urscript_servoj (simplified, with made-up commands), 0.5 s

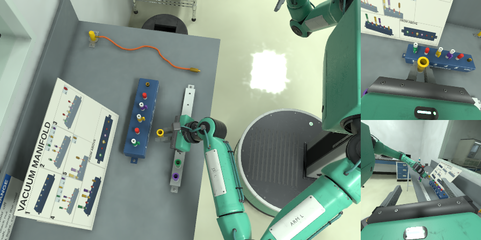R joints 8 24 33 139 -67 88 -45, 371 -245 334, 28 96 -8, 91 -24 33, 110. L joints 64 48 -82 120 18 -74 -100, 632 195 113, 79 1 -61, 1 -100 0, 18. Torso joints 620. Base. Camera 505 548 1217, 6 -36 -93, -99 -16 0
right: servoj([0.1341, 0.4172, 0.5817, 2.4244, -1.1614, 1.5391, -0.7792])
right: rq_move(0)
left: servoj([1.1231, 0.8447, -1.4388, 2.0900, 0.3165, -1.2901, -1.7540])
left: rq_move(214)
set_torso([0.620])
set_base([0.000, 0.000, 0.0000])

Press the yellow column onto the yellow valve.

right: servoj([0.1327, 0.4167, 0.5832, 2.4261, -1.1604, 1.5396, -0.7794])
left: servoj([1.2173, 0.6384, -1.4300, 1.8394, 0.3973, -1.2720, -1.8170])
left: rq_move(255)
